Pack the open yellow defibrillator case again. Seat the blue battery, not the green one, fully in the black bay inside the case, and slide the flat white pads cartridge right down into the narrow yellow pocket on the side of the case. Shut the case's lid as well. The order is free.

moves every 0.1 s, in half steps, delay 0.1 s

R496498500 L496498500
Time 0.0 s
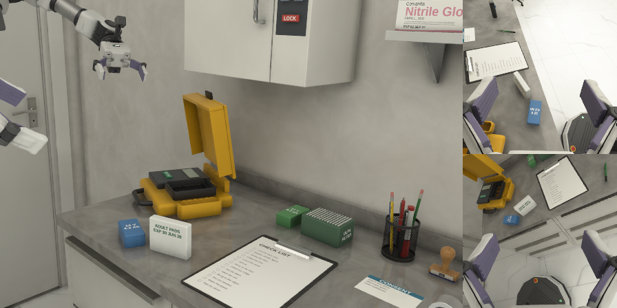C516 R433532396551554567554540426096e336468339 L431532534540544420412494452096e338474585

L498512498502500500500
L499534494506502503496
L501564488510504503500
L502590484514504503494
L504606482516504506500
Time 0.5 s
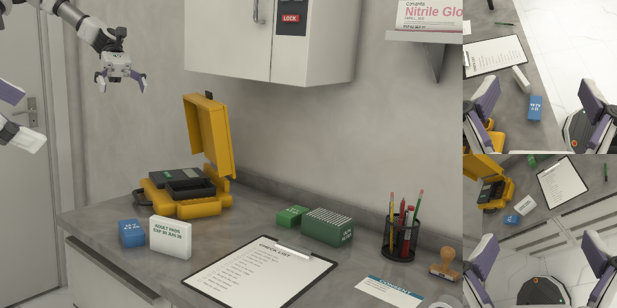C516 R433531396551554567554540426096e336468340 L431542533538549421411495454090e342475584

L504612480518504506500
L502612480520504506500
L502612482521504508496
R496498498 L502612482521504508500
L502610482519504508500
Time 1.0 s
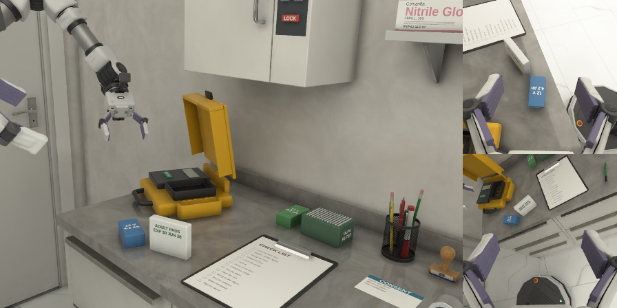C516 R433532396551554567554540426096e336468340 L433572528532563429410497457086e360479576

L502612480520504506500
L504612482520504506500
L504610482522504506500
L504602482520502506500
L501584486516502504500
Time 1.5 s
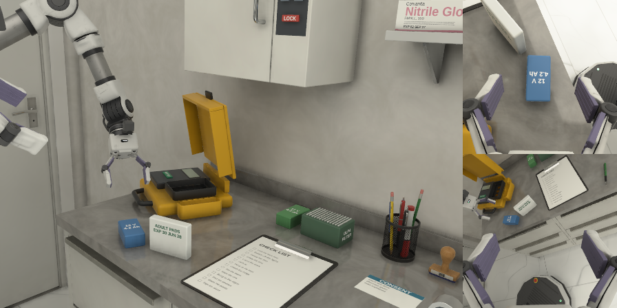C516 R433532395551554567554540426096e336468339 L434602522524577440408499461086e381490561

L499560490512502501500
L498534496
hold
L498500502
hold
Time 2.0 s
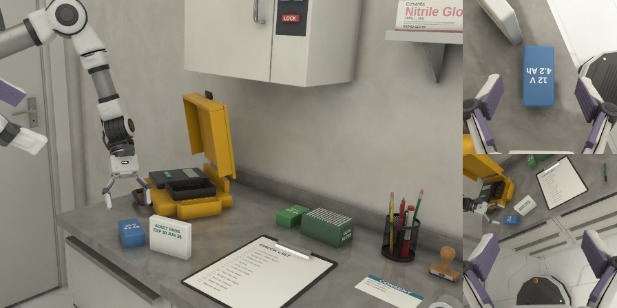C516 R433532395551554567554541426096e336468339 L435613520523581446408500462086e390498553

hold
hold
hold
L496496502
hold
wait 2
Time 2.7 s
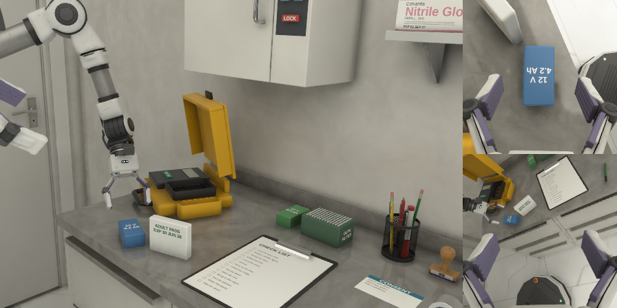C516 R433532395551554567554541426096e336468339 L435613521523581446408500461086e390497553

L498504500500500500496
L501520494500498500500
L503536490500496500489
L505550486
L505554486500498500496
L503548488
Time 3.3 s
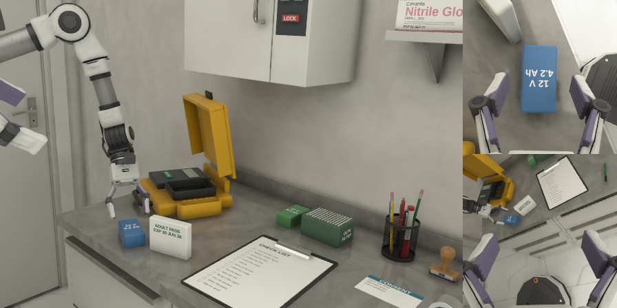C516 R433532395551554567554541426096e336468339 L436620519524581446408500460074e393503550

L501536492
L498520496
L498506500
hold
L498498502500500500466
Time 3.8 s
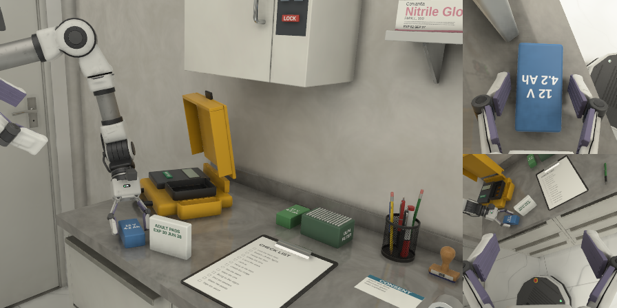C516 R433532395551554567554541426096e336468339 L437628517524581446409500459070e397510546

hold
hold
hold
hold
hold
L498478502500498500500
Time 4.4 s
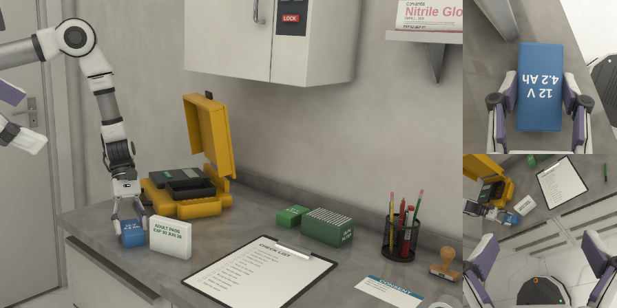C516 R433532395551554567554541426096e336468339 L437628517524581446409500459052e397510547

L497456506500494500500
L497440526500484500500
L495436548500474502500
L498444560500468504500
L502458560499464506500
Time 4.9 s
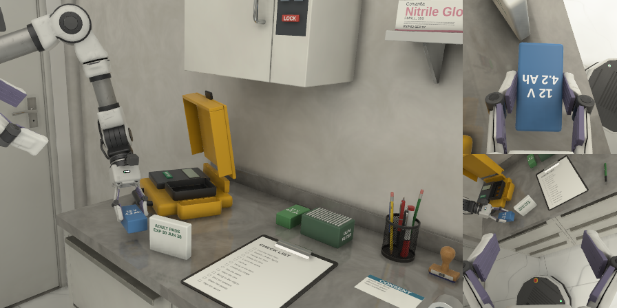C516 R433532395551554567554541426096e336468339 L437618522529581449414499450052e391500553

L508468559501462508500
L512472557501462508500
L514474558501462506500
L514476558502462504500
L517480556502460504500
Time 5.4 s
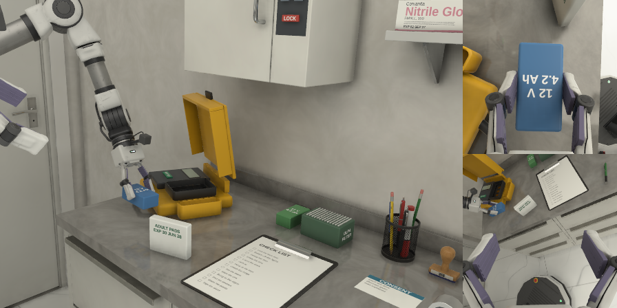C516 R433532395551554567554541426096e336468339 L440609537539583461435494424052e382494564

L521480556504460504500
L525484555504460504500
L527486553504460504500
L529488551504462502500
L529490551506462503500
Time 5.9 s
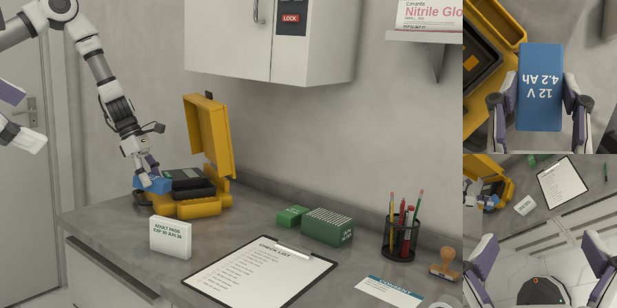C516 R433532396551554567554541426096e336468339 L446605551546586478466494406052e379492568

L531492549506460501500
L533492548506460499500
L536494546506460497500
L536498544506462497500
L538500544505462492500
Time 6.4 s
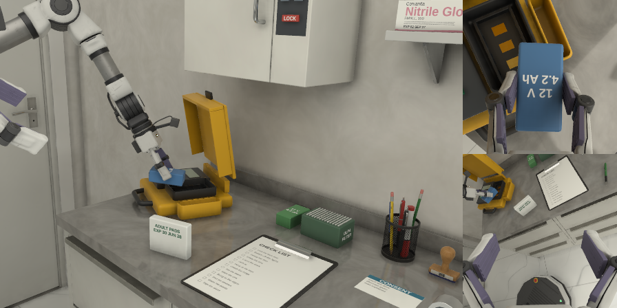C516 R433532395551554567554541426096e336468339 L455604564550587498500498400052e381493565

L538498540505462490500
L536500538505464488500
L535500534505466488500
L528502525505474490500
L517500516503482492500
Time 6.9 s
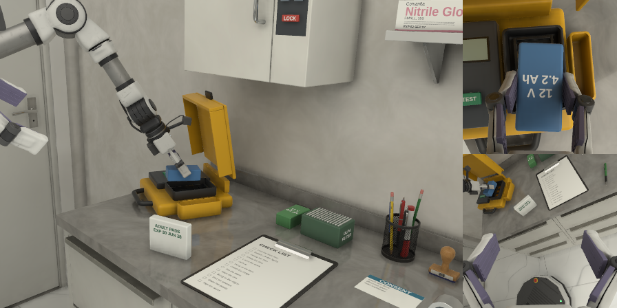C516 R433532396551554567554540426096e336468339 L465605574553583518533500405052e387498560

L507498507
hold
hold
hold
hold
hold
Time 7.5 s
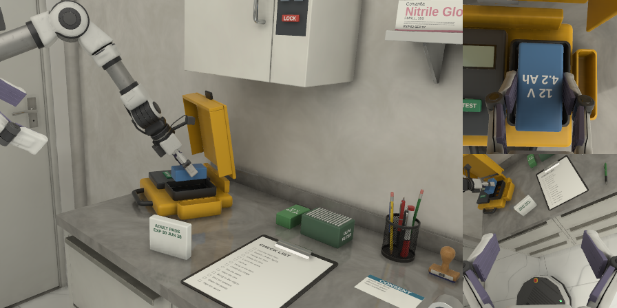C516 R433532395551554567554541426096e336468339 L468605577554581523540500408052e389500558

L494498499
L492498499502500500500
hold
hold
hold
L502508500498500500500
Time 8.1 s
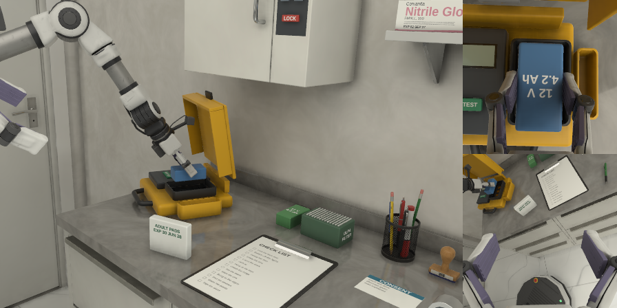C516 R433532395551554567554541426096e336468339 L468605576554581524540501408052e389500558

L506520503
L506530503
L502532502500498500500
L496530500
L494524497
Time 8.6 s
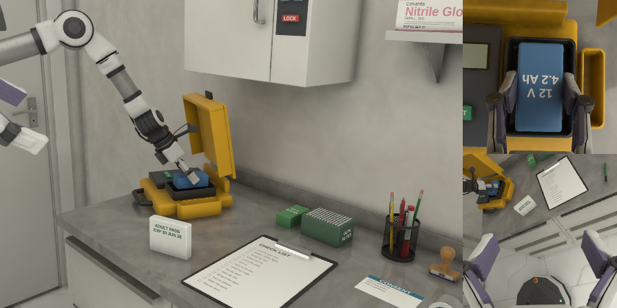C516 R433532396551554567554541426096e336468339 L470612577553581524541500409052e391505557

L494520497
L494520499
L494522499
L496528500
L496532500
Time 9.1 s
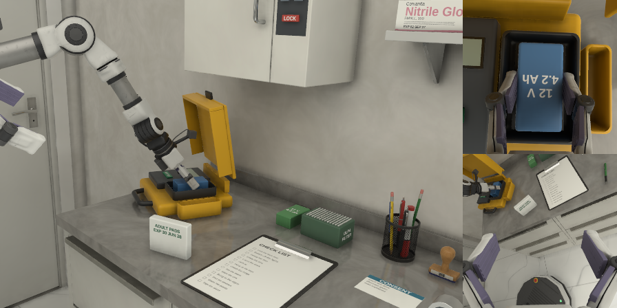C516 R433531395551553567554541426096e336468339 L470616577554581524541500409052e393509557

L496532502
L494532501
hold
hold
L494520499498500504500
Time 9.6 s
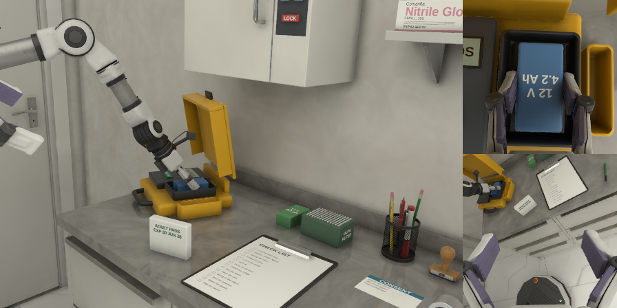C516 R432531395551553567554541426096e337468340 L470617577555580525541500409052e394511556

L494510499498500502500
L496502500498500500500
L496496500
hold
L496494498
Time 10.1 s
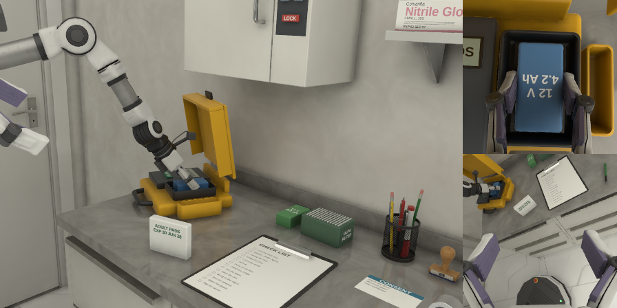C516 R433532395551554567554541426096e336468340 L470617577555580525541500409052e394510556

L496494498500500500500
hold
hold
L496496498500500500510
L496496498500500500507
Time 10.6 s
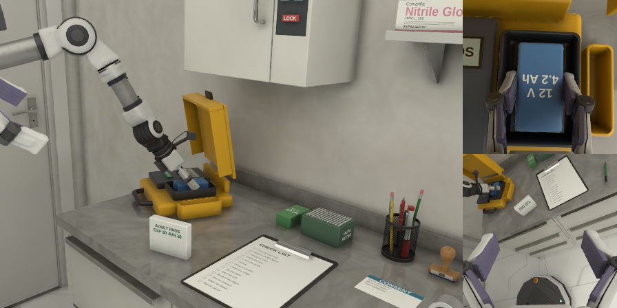C516 R433532396551554567554541426096e336468339 L470617577555580525541500409052e394509556

hold
L494500499
L494498501
L490482499
L487462493
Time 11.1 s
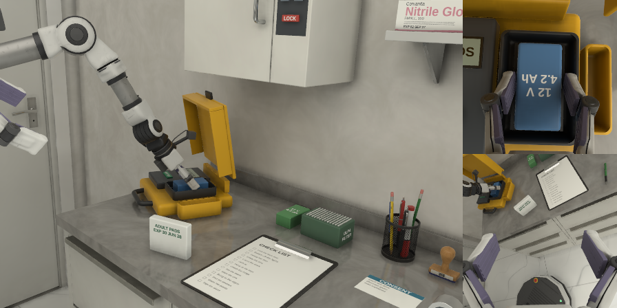C516 R433532395551554567554541426096e336468339 L469616577555580525541500409059e393509556

L484448476498504502500
L482450454497510506503
L483462426497520510500
L486474402497530512504
L487484392495536512500
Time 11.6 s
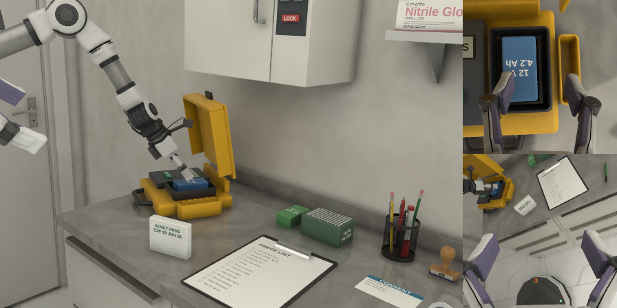C516 R433531395551554567554540426096e336468339 L466605565553583518531501405063e390498553

L487488388495538510500
L489490392493538507500
L486494398493538505500
L489496412494532501500
L489498427494526497503
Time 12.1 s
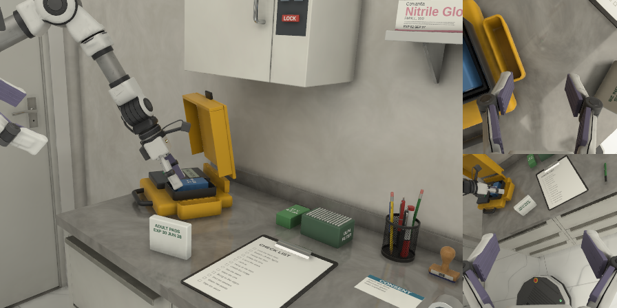C516 R433532395551554567554541426096e336468339 L464601538550587498499499400064e390491539

L490498435494524495500
L489498425497528492500
L489500408497532490500
L488500396497536488500
L490500401497534486500
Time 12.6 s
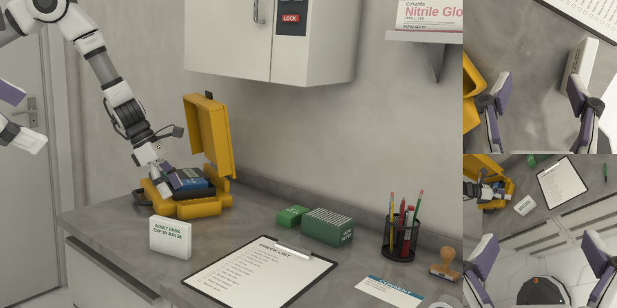C516 R433532395551554567554541426096e336468339 L463601517552584484475497403067e391489526

L490502419497528486500
L492502443499520488500
L493502467
L495502489498504498500
hold
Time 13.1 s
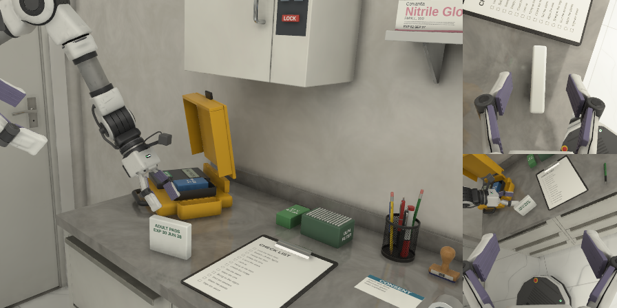C516 R433532395551554567554541426096e336468340 L461601500556579474458500409067e391490513

L498500502
L498498500500502500487
L500512500
L506534501500500498484
L510552499498500498500
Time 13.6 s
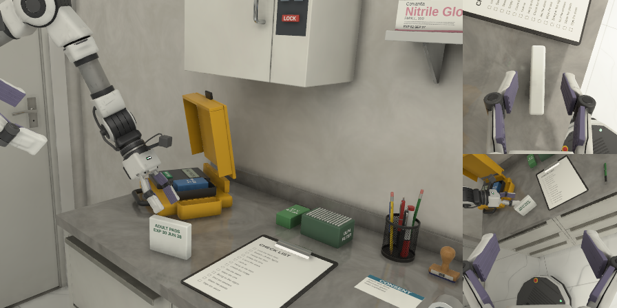C516 R433532395551554567554541426096e336468339 L462603500555579473457500410051e391491513

L514560497498502500496
L510556497
L506546497
L502528498
L498512500
